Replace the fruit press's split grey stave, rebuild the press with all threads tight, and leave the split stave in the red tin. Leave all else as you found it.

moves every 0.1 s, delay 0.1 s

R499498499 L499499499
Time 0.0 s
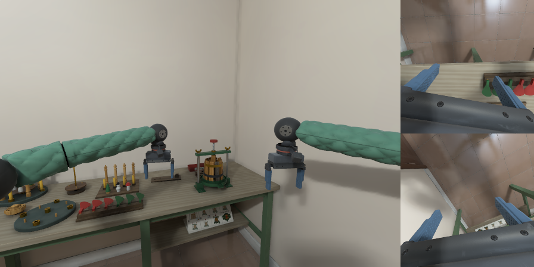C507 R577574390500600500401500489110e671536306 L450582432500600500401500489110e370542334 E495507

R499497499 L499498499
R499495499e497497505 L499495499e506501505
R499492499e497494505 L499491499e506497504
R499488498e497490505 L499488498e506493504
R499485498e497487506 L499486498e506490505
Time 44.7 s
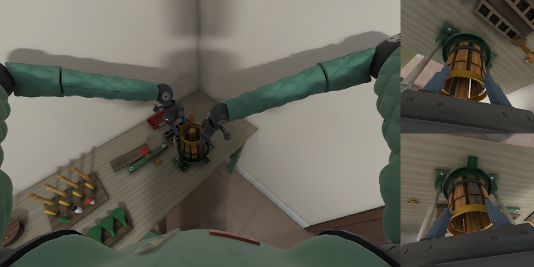C552 R504666366470594514458500409070e630552348 L475665380530594487541500591073e357561334 E500552

R493494504 L508495492
hold
hold
hold
R492485501e496495502 L509486495
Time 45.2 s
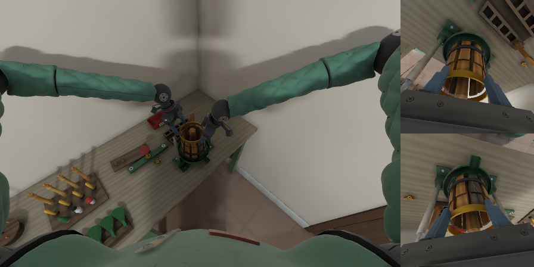C552 R504664367469594512464500407070e630549348 L475664379531594489536500593073e355559332 E500552

R493471501e498485500 L510472495
R495457503502500503500e502476497 L513459497
R499452504501501503500 L517453500499502497500
R507452510502502503500 L526452507499503498500
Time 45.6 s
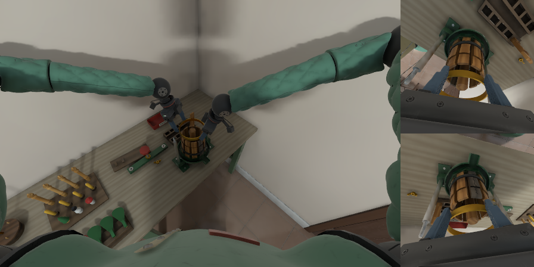C552 R505655367469594512463500407070e632542346 L475655379531594489536499593073e354554331 E500552

R517458516501503503500 L536458513498504498500
R526468522501503503500e523486481 L544469520498504497500e536495528
R531477527502504503500e523492481 L549479524498504497500e544499530
R532486527502504503500e523500482 L551487524499505497500e547506531
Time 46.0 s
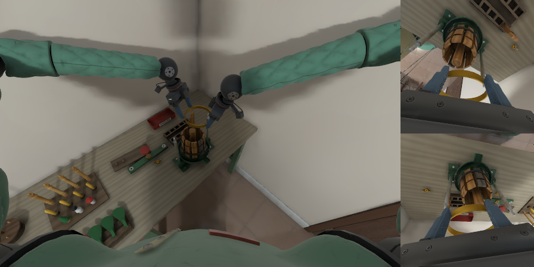C552 R514638374470595514458500409070e641531339 L485638387530594487541500591073e362548338 E500552

R534492528502504503500e522504483 L553492525499505497500e552512530
R533498527502504503500e518509486 L552499524499505497500e553516528
R533502527502504502500e517511487 L551504523499505497500e555519527
R532508526502505502500e512514491 L550510523499505497500e557523524
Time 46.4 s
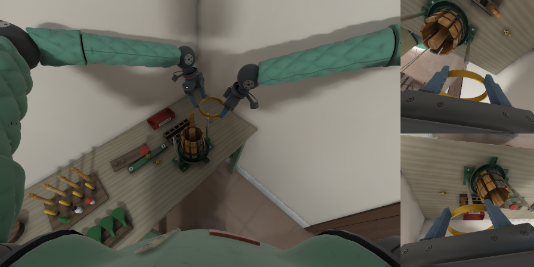C552 R530636384471594516452500412070e651530330 L502635399529594484547501588073e379548349 E500552

R529515525502505502500e507516496 L547516522499505497500
R525525523502505502500e504520500 L543526519500505497500
R520534519502505502500e499524505 L538535515500505498500
R512541514502505502500e494527510 L530542510499505498500
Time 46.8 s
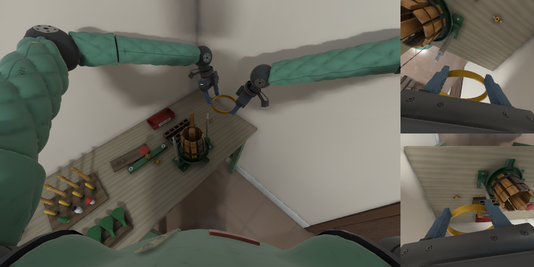C552 R545643394473595518445500416070e657534325 L518642412527594482554500584073e398554357 E500552

R505543510502505502500e492529512 L523546506499505497500
R499547506502505502500e487530516 L517551501499505497500
R495550502502505502500 L512553497500506498500
R492550501502505502500 L510551496500505498500
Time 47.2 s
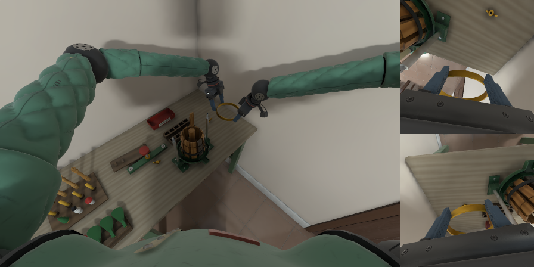C552 R551663398474595520438500421070e655544327 L525662417526594479561501579073e412567360 E500552

R492551500502505502500e482537517 L509552494499505498500e531543497
R492551501502504502500e480536517 L508553494499505498500e533542496
R492550502502504501500e480538515 L508553495499504498500e533543494
R492549502502504501500e480540513 L508553494499504499500e534545491
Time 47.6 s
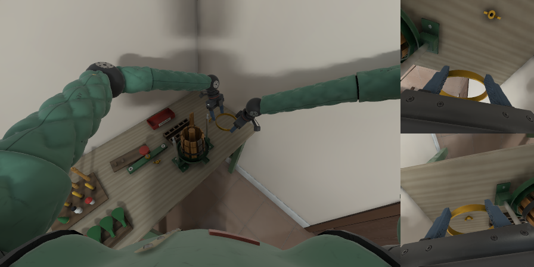C552 R550685397476595522433500426070e650557332 L527684418524594478567500574073e420581359 E500552

R492549501502503502500 L508552493499504499500e536545490
R492542502502502502500e487546503 L507545493499503498500e534540489
R492537502e489547499 L507540493499502498500
R493526503502501501500e489533501 L507529492
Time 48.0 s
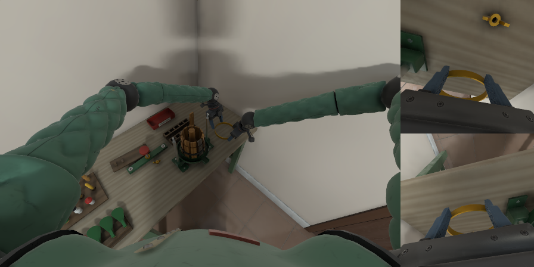C552 R550704396477595522429500429070e646572334 L527703419523595477570500571073e429595356 E500552

R494516503e488519505 L506519493
R496507501503500502500e493510503 L503509496
R499501498e498506500 L500503498
R502498494e501504498 L497499502499500499500
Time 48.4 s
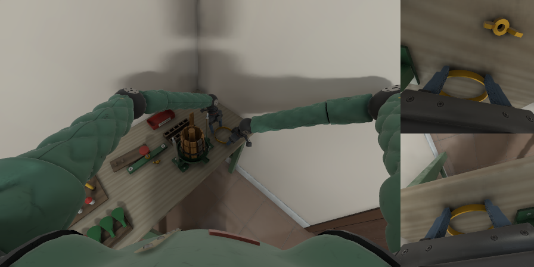C552 R550715396478595523428500431070e644581333 L527715419523594477571500570073e433601354 E500552

R505498492e503502497 L494499505
R505499493e500503499 L495498504
Re497502502 L497498501
hold
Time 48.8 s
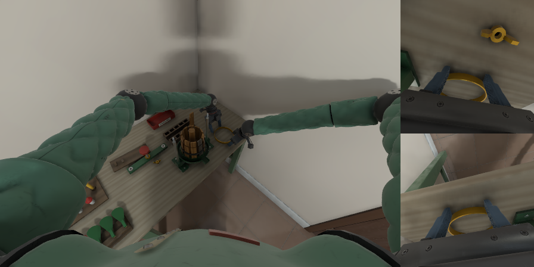C552 R551715394476594525428500431068e647581331 L526716421524594476571500570070e434602354 E500552

hold
hold
hold
R499484498 L499483498500501500500
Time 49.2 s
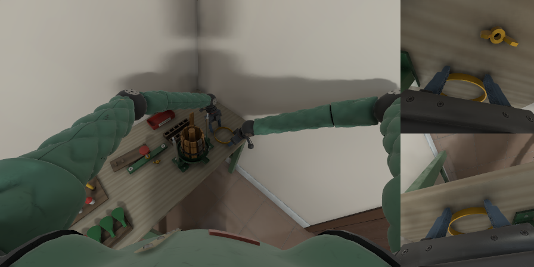C552 R551715394476594525428500431068e647581331 L526715421524594476571500570070e434602354 E500552

R498468497500501500500 L498467498500502500500
R491454493500503500500 L492452495499506499500e488479506
R482448487501505501500 L485446488498510498500e480475507
R472448482502506501500 L474446481497513497500e470476504
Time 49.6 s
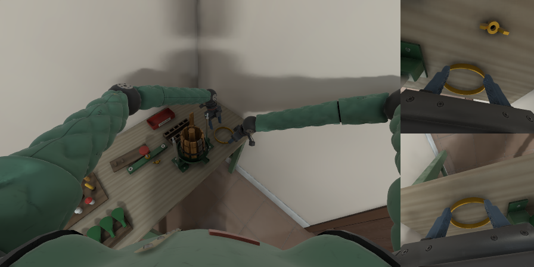C552 R550704393476594525427500432068e651576328 L524704420523594474574500567070e427595356 E500552

R466454476501507501500 L463455474496515497500e463481500
R460458474501508501500 L454467469496516498500e460486496
R458460472502508501500 L449476465495516498500e459491493
R459462472502508501500 L448483464495516498500e460494490
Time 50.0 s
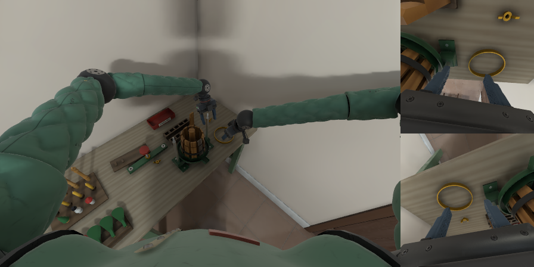C552 R537684384478593530420500440068e652571329 L511685410520592466587500550070e408583356 E500552

R460462472502509502500 L449488465496515499500e463497489
R458461472502509502500 L454493468496512499500e468499489
R458463471502509501500 L463501474497509499500e480504492
R456465470502509501500 L476516484498507500500
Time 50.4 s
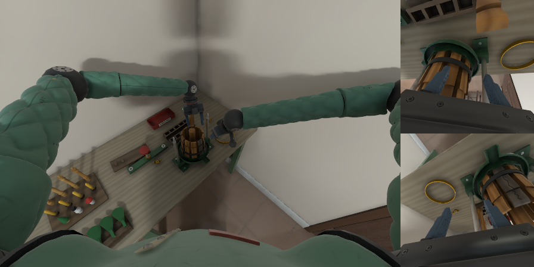C552 R521668373480591536413500451068e647572334 L491680396514589458595500531070e389578351 E500552

R456472470502509501500e462504527 L489527492498504500500
R458486471502508501500 L497527496
R464501476502506500500 L499518499
R472522480501506500500 L499509499
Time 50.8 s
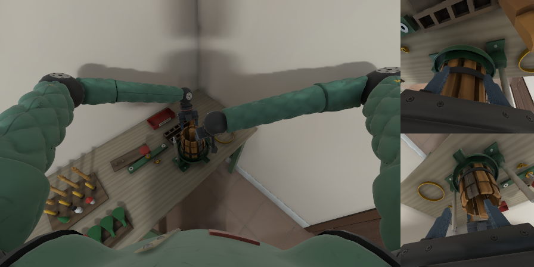C552 R503656360484590541407500463068e633574344 L485689392512588454597500525070e387584349 E500552

R481538486502506501500e473535506
R491550492502506501500e482537499
R498553496502505501500e489537494 L501498499
R501548498501504500500e493533492
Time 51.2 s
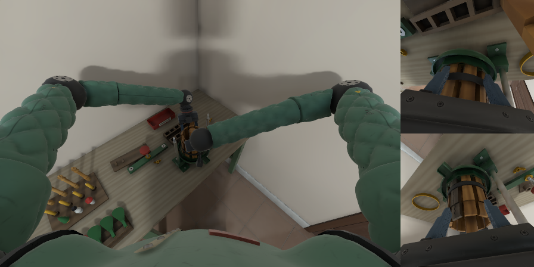C552 R494671354487589544404500471068e621588347 L485692391512588454597500525070e388585348 E500552

R501540499e494526493
R500529500500501500500e496517495
R500520500e498511497 L500499498
R499509503e498504500 L501498494
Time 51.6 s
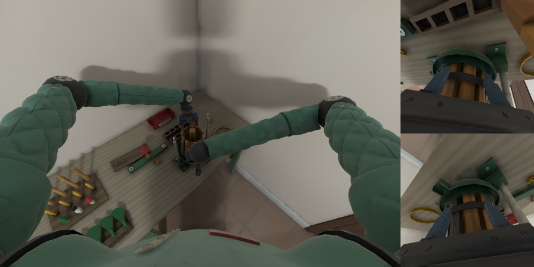C552 R494689354489588545403500475068e618600344 L485692392512588454597500525070e388585348 E500552

R498502507e497499502 L502498490
R498498509e497496503 L502498489
R498497509 L502498490
R500495509501495501500 L501497489500496500500
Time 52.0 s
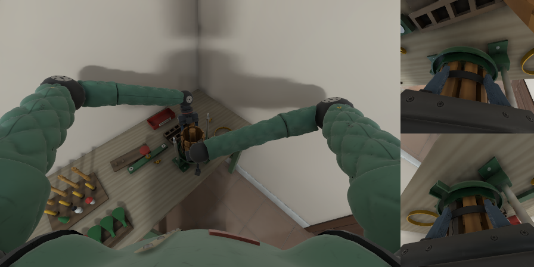C552 R494692356489589545403500476068e617601344 L485692390512589455597500525071e387585348 E500552

R502492509501489501500 L499495488499491500500e494501497
R505488510501484501500 L496492487499486500500
R505485511501482500500e514472503 L495489487499483500500
R505485511501480500500e513468504 L496487486499482500500
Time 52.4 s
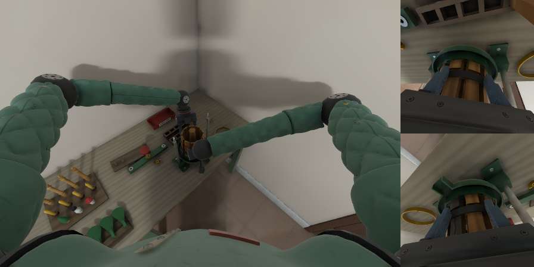C552 R496690357484590541407500464070e621595344 L483690389516590459593500537072e381582346 E500552

R504484512501480501500e512467504 L496487486499481500500
R504484512501479501500e511468503 L497487485499480499500
R503484512502479501500e508467504 L498487485499481499500
R502484513502480501500e504467505 L499487485499481499500
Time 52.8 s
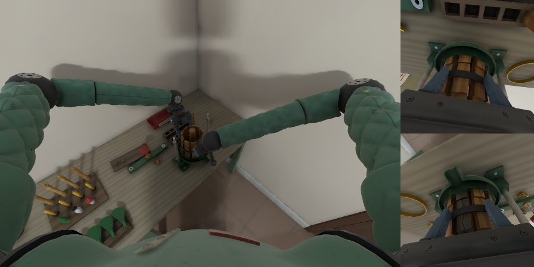C552 R500685359475591533420500439070e627582345 L479685387526591468579500562072e370578341 E500552

R501484513501480501500e501466506 L500487485499481499500
R500484513501480501500e498465507 L501487485499481499500
R500484512501480501500e494463508 L503487485499481499500
R499483512501479501500e493466507 L503486485499481499500
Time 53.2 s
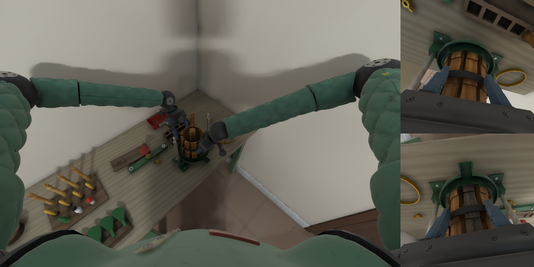C552 R503681363469592524440500420070e630567347 L476680383532592477559499581072e361573335 E500552

R497483512501480501500e498479503 L504485485499482499500
R496480510501482501500e502488500 L505483485499483499500
R495476509501485502500e502491499 L507478487499486499500
R494471506501490502500e500487501 L509471492499492499500
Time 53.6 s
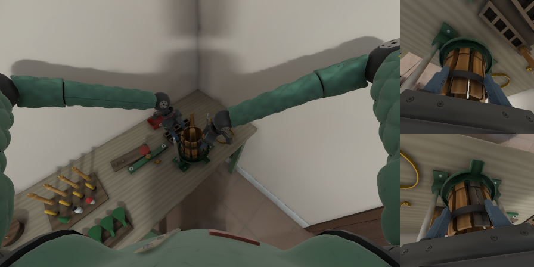C552 R506675367466593513465500406070e631555348 L473674379535593488534500594072e354568331 E500552

R493469502501496501500 L510469495499497499500
R492479500 L510480495
R491490500501499503500
L510498496499500497500
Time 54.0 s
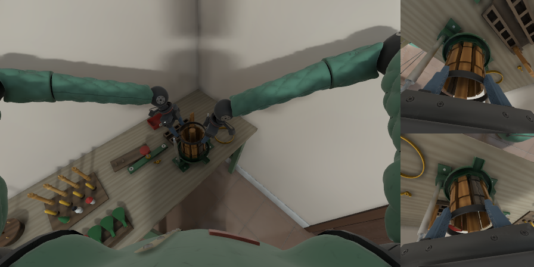C552 R506665369467594510472500404070e632548347 L473665378534594491527500596072e351563329 E500552

hold
hold
hold
hold
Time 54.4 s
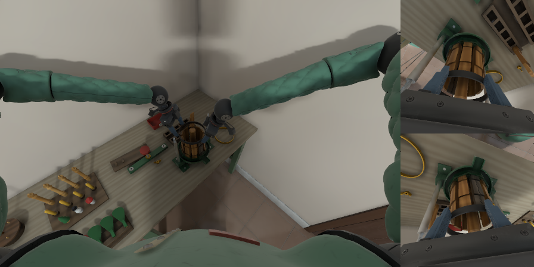C552 R506665369467594510472500404070e632548347 L473665378534594491527500596072e351562329 E500552

R492484500 L510485496
R491471500 L510472496
R489457497e500478499 L508458494e498487500
R485450493e498474499 L504452489e494482496
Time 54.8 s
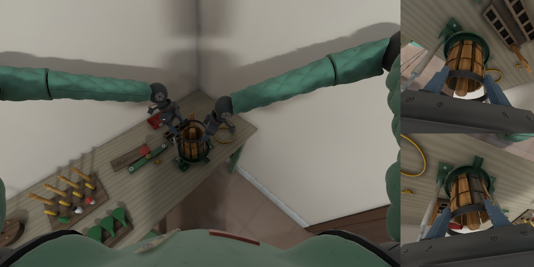C552 R506660368467594510472500404070e633545346 L473659378534594491527500596072e350560328 E500552

R477449486e492476502 L496451482e486482488
R469457478 L488458474
R462468472 L480469467499500497500
R456477467 L474479463
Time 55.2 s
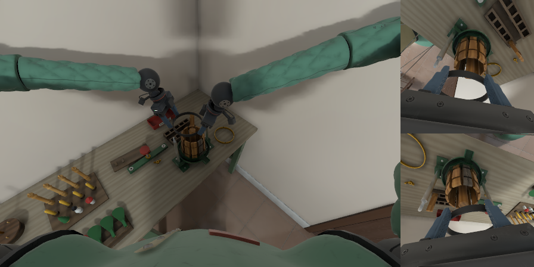C552 R501641363467594510472500404070e631533346 L467641372533594491527500596072e342550321 E500552

R454487465500499502500e462501521 L472489460499500498500e472500464
R453493464e457505522 L472495459e472502464
R453498463e455511522 L472500458e472505460
R454502463e455518521 L472504458e474508458
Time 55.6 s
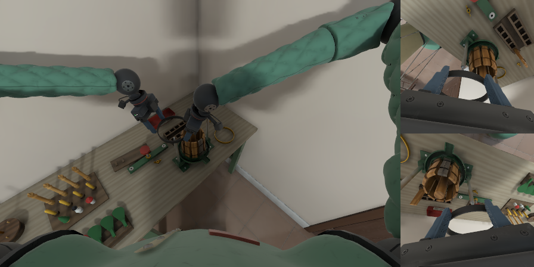C552 R488635351468594510471500404070e617531353 L455635360533594491527499596072e329548304 E500552

R456508464e455522520 L474510459
R456516465501498504500 L475517460
R459525469 L478526464499500498500
R464533474501498503500 L482534469
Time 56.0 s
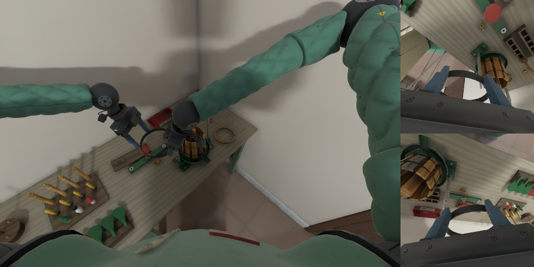C552 R471640333468594510472500404070e599538361 L438639343533594491527499596072e318552283 E500552

R472541481e465545510 L490542476
R478547486e472547506 L496548481e501516499
R484549492e481548502 L503552487e506516513
R488550497501499503500e487547499 L507552492499500498500e509516523
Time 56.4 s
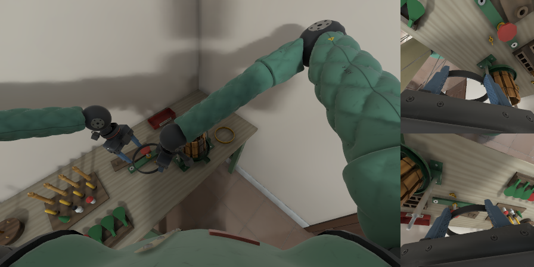C552 R463657325469595509472500404070e586554365 L429656334532594492527499596072e315557274 E500552

R491551499e489545497 L509552494e512519527
R491551500e490544496 L510553495499500498500
R492551500e492544494 L510553495
R492550500e492542493 L510551495
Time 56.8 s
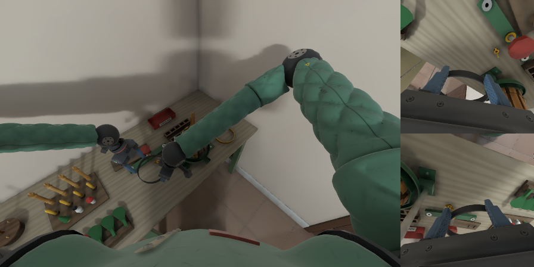C552 R461677323470595508471499404070e581572364 L428676333531595492527500596072e318564281 E500552

R492551500e491542492 L510553495
R492549501 L510551496499500498500
R492544501 L511545497
R493536501e491528492 L511537496
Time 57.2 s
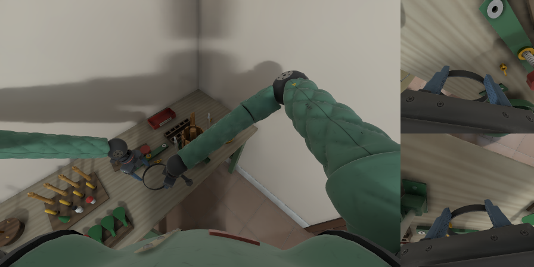C552 R461702323469595508472499404070e580588361 L428701333531595492527500596072e323573289 E500552

R492526500e490520494 L510528496
R492517500502499502500e493516495 L509519496
R496508499e498510497 L506509497
R500501499e503505498 L503502499
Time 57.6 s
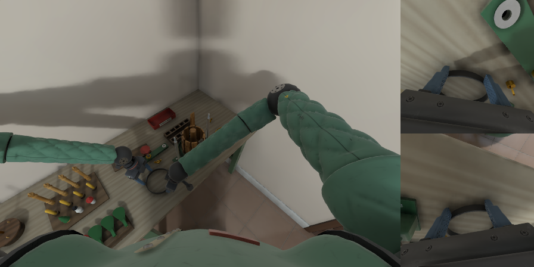C552 R461715323470595508472499404070e578597358 L428715332531595492527500596072e327579293 E500552

R505499498e507503498 L498500500
R509498496e509501499 L494500501
L494499502
R503499498
